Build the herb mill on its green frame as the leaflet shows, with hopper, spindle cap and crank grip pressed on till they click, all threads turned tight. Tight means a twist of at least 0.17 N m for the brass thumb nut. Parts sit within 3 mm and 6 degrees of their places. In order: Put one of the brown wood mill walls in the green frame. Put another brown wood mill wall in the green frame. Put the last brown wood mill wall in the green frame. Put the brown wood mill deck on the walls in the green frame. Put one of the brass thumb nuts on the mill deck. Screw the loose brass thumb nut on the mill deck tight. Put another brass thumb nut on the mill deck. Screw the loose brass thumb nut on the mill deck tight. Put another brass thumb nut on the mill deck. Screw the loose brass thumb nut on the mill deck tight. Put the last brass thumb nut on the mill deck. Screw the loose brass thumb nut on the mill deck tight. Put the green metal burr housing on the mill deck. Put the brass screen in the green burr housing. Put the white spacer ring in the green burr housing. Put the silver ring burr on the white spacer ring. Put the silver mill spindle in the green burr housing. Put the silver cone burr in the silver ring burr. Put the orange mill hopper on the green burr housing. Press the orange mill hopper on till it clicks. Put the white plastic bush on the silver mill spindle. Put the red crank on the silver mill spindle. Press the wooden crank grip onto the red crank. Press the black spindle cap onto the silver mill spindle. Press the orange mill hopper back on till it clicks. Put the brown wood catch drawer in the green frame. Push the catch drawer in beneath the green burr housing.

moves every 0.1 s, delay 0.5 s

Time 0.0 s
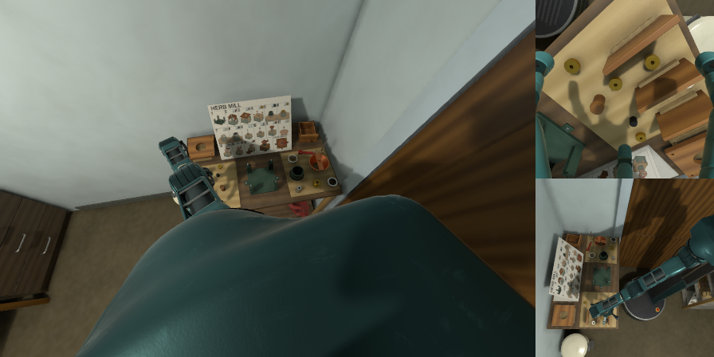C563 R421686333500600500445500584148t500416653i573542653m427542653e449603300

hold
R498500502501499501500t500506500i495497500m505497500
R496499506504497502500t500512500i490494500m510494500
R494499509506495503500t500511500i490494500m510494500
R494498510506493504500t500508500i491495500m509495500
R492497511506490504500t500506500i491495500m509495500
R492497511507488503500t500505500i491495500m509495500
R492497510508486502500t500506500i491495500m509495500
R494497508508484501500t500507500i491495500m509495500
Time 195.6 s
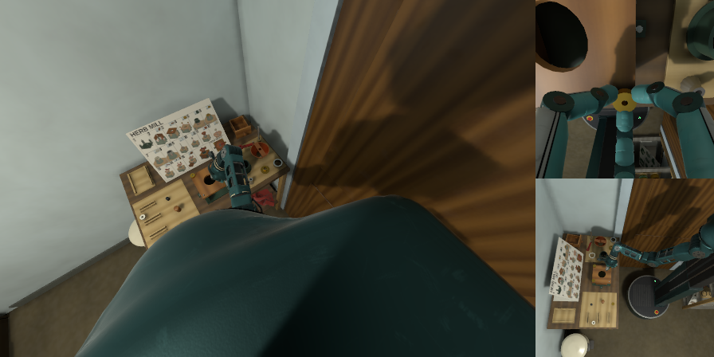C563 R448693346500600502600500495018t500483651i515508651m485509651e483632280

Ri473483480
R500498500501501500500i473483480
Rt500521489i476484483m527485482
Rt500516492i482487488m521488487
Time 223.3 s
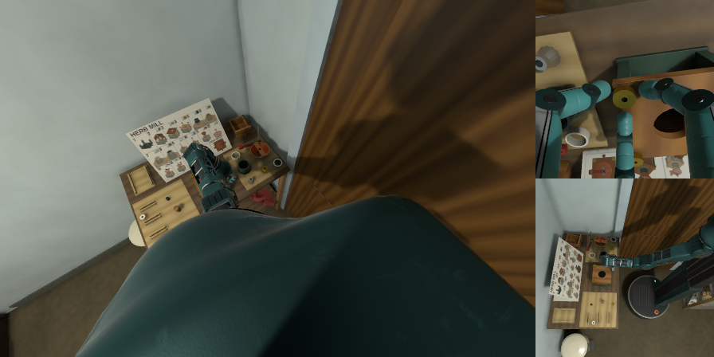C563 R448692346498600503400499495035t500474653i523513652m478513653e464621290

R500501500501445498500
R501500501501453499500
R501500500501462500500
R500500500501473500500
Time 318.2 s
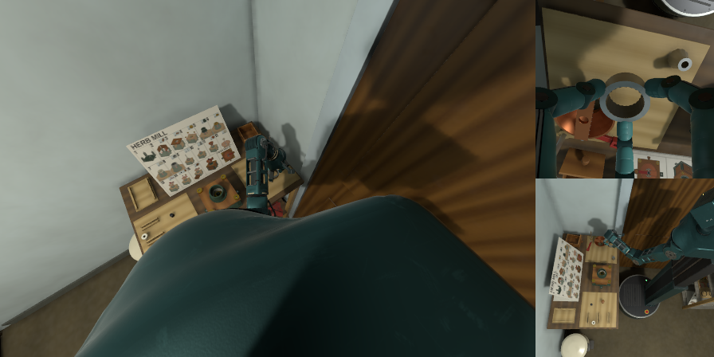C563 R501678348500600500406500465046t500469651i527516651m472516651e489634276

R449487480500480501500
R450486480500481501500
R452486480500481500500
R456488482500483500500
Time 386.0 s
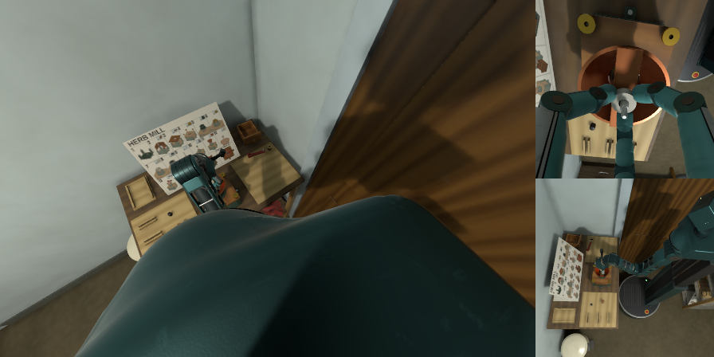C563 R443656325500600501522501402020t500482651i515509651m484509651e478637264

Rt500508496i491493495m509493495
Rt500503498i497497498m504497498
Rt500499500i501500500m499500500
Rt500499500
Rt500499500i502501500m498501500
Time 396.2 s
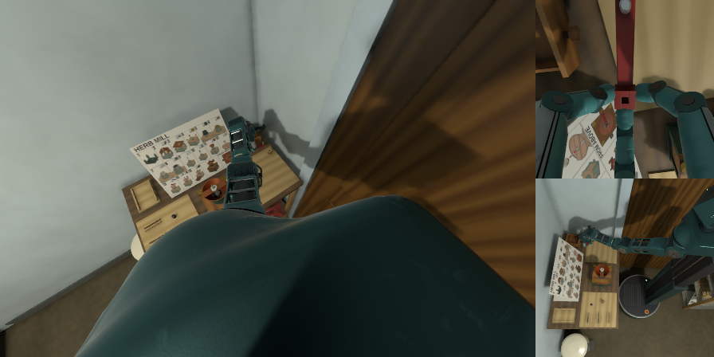C563 R473684389500600500485500401017t500482652i517510652m489506650e482611308

R475479450500498498500t501522488i474480481
R475480450500498498500t501522488i474480481
R475480451499498499500t501522488i474480481
R475480451499498499500t501522488i474480481
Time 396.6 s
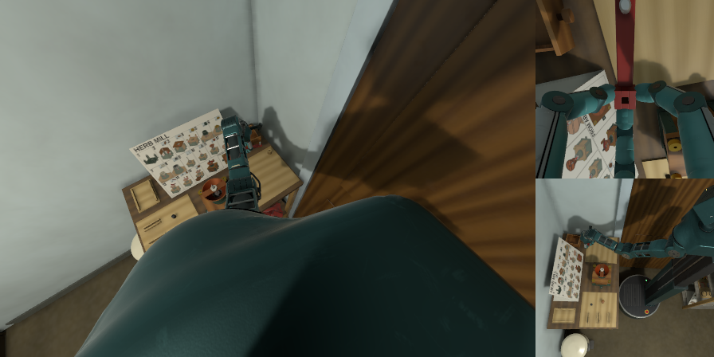C563 R467674377501600501486501401017t500482652i517510652m489506650e480622295

R475480451499498499500t501522488i474480481m518490488
R475480451499498498500t501522488i474480481
R477481454499498498500t501522488i474480481
R479483459t501522488i474480481
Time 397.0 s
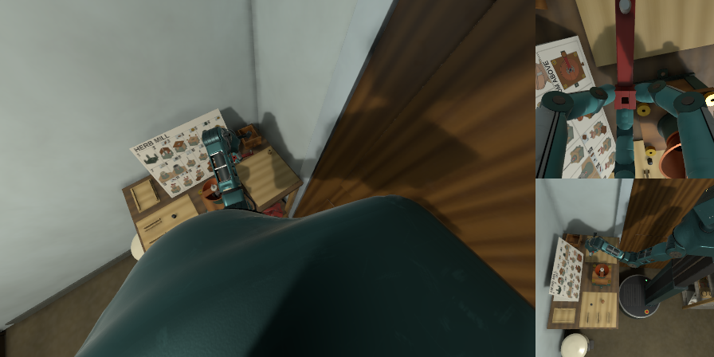C563 R459666360503600503488503401016t500482652i516510652m490506650e478629284

R482486466499499499500t501522487i474479480
R485490472499499499500t501522487i474479480
R490496480t501522488i474479480
R494502489500499500500t501520489i476480482m515492490
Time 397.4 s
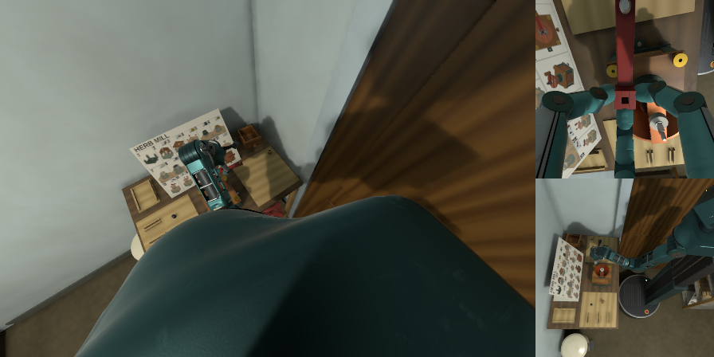C563 R449658340505600503492503400016t500482652i516510652m490506650e475634273

R498505496t501517492i480482486m511494494
Rt501517492i480482486
R500501500499500500500t501517491i480482485
Rt501517491i480482486
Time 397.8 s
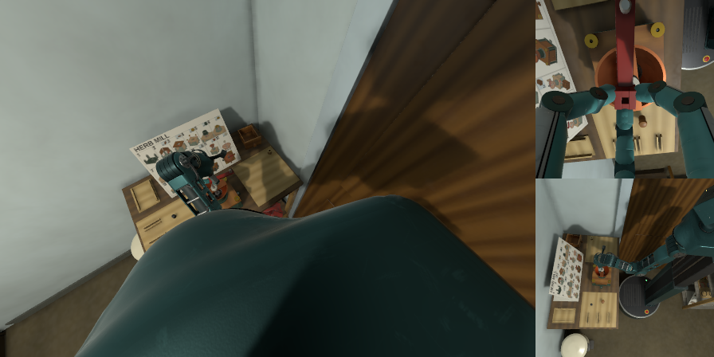C563 R442653326506600503493503400016t500482652i517510652m490506650e473635267

Rt501517491i481482486m511494494
R500502500t501517491i481482486m510494494
R500506500501500499500t501517491i481482486
R500509500t501517491i481482486
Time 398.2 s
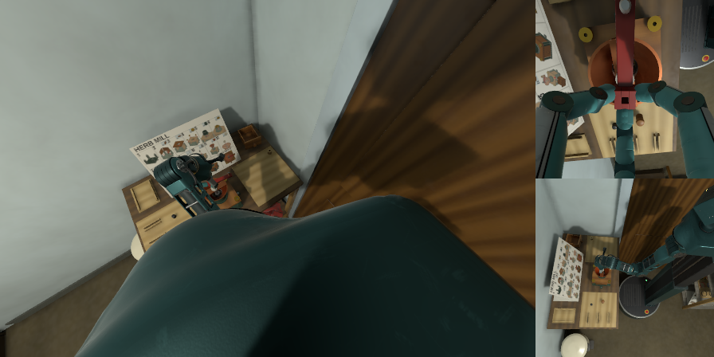C563 R441654325506600503494503400017t500482652i517510652m489506650e473635266

R500509500t501517491i481482486
R500508500t501517491i481482486
R500508500t501517491i481481486
R501508500t501517491i481481486
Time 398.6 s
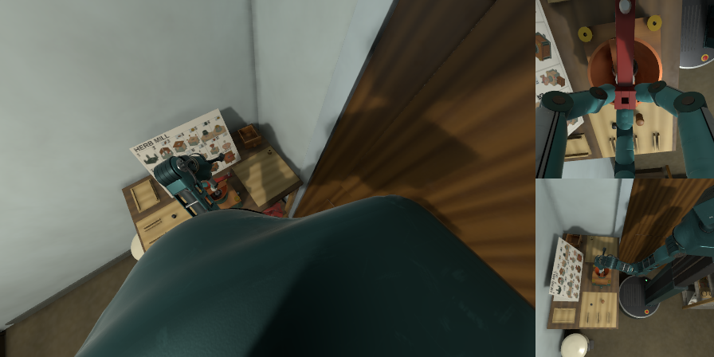C563 R441655325506600503494503400017t500482652i517510652m489506650e473635266

R501507500t501517492i481481486
R500505500t501517492i481481486m510495495
Rt501517491i481481486
Rt501517491i481481486m509495495
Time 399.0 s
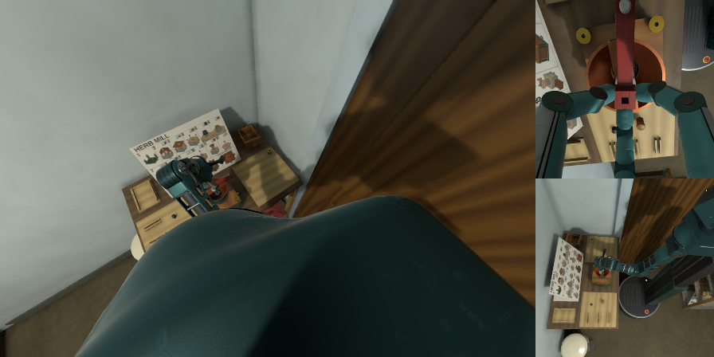C563 R441658325507600503494504400017t500482652i517510652m489506650e474636264

Rt501517491i481481486
Rt501517491i481481486m509495495
R500501500500498500500t501517491i481481486
R501503499500494500500t501517491i481481486
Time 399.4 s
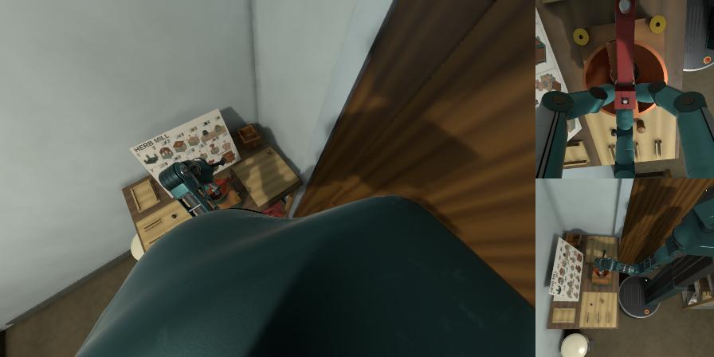C563 R441661325507600503494504400017t500482652i517510652m489506650e475637263

R501505499500490500500t501517491i481481486
R500506499500490500500t501517491i481481486
R500504500500492500500t501517491i481481486
R500502500t501517491i481481486
Rt501517491i481481485
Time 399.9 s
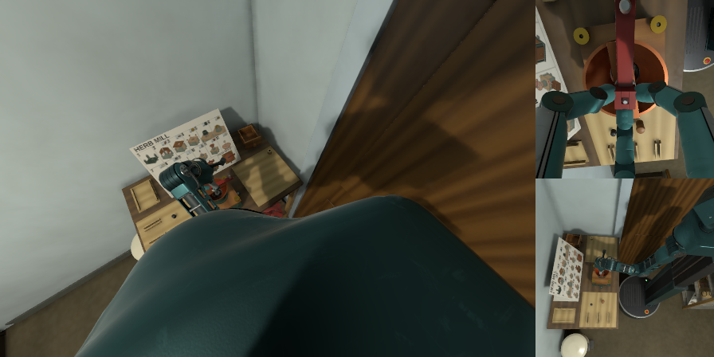C563 R441661325506600503497504400017t500482652i517510652m489506650e476637262

Rt501517491i481480485m509496495
Rt501518491i481480485
Rt501509496i489490494m505498498
Rt500500499i500500501m501500500
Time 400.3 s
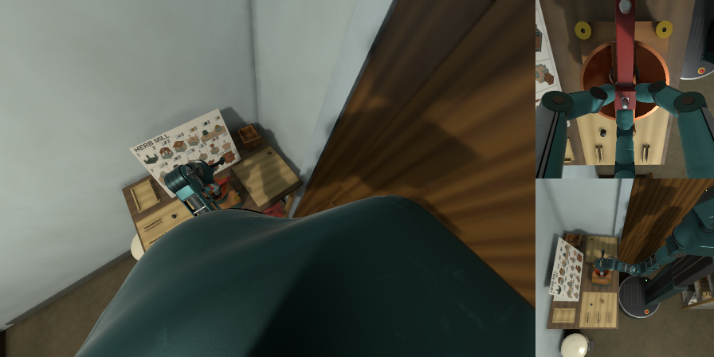C563 R441663325506600504508504400017t500482652i517510652m489506650e477637261

Rt500499500i501500500m499500500
Rt500499500i501501499m498501500
Rt500499500i501501499m498501500
Rt500498499i502501499m497502500
Rt500494500i505503500m492505501
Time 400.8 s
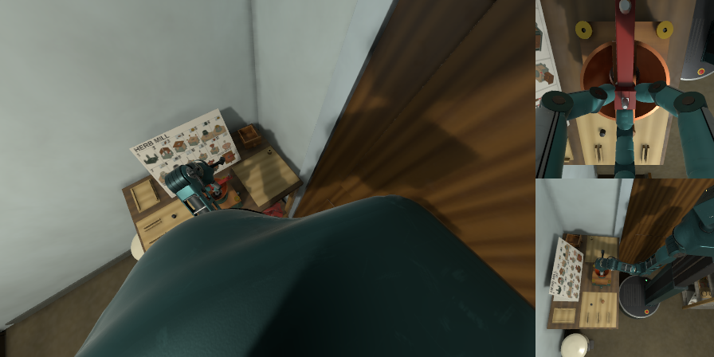C563 R441663324506600504508504400018t500481652i517510652m489506650e478638261

Rm492505501
Ri502501501m493504502
Rt500499500
hold
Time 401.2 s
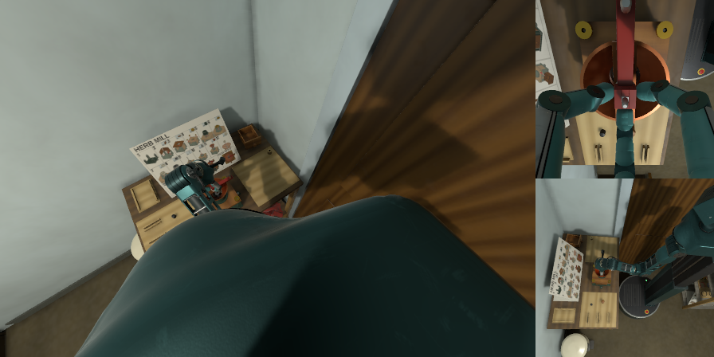C563 R441663324506600504508504400023t500479652i519511652m487508650e478638261

Rm499501500
hold
hold
R500488500t500498500i502501499m498501500
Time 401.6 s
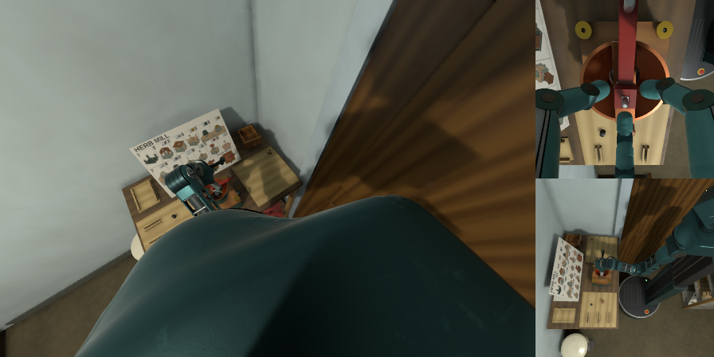C563 R441663324506600504508504400036t500473652i523513653m479512652e478638261

R498478498
R488481491500501501500i502501500
R476494481499502501500
R467511473499503501500
R463523469499503501500
R462531468499503502500
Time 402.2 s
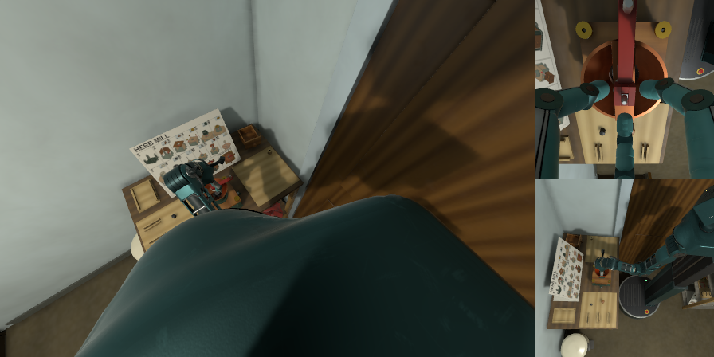C563 R441659324506600504508504400039t500472652i524514652m476514652e476637262

R461531469499504502500
R462532469499504502500
R462531469499504502500
R463532469498503502500
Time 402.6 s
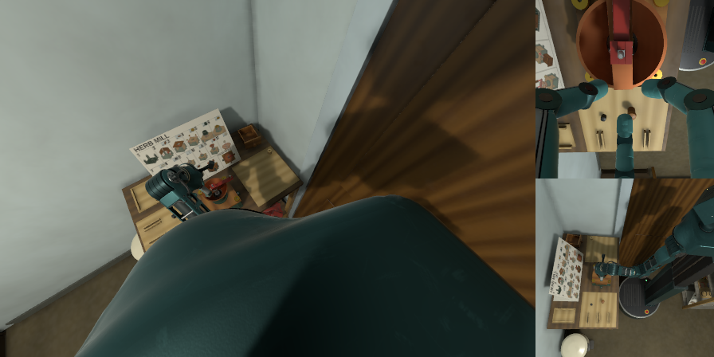C563 R429661314505600503504503400041t500471652i525514653m476514652e473637259

R464533471498503502500
R473535478499502502500
R483534486
R493528494500501501500
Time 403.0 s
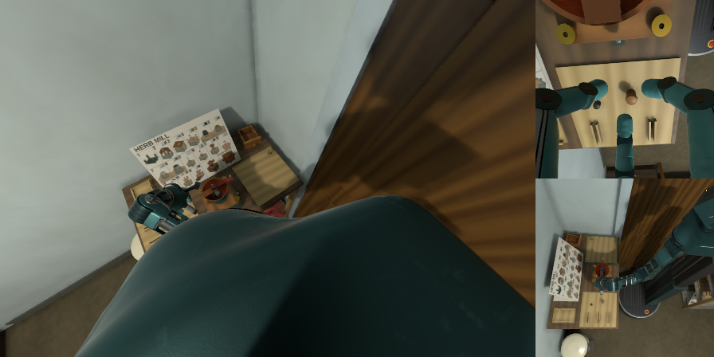C563 R414674302503600502499502400041t500471652i525514653m475514652e469636255

R498520498
R500510500
hold
R500500500
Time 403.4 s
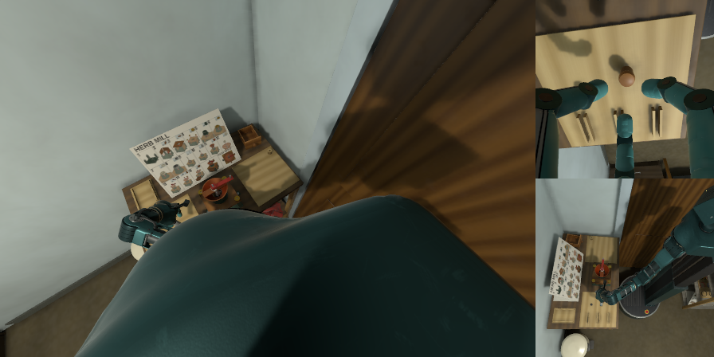C563 R402689292501600501496501400041t500471652i525514653m475514652e464635254

hold
R500501500
R501507500
R501514500499500501500
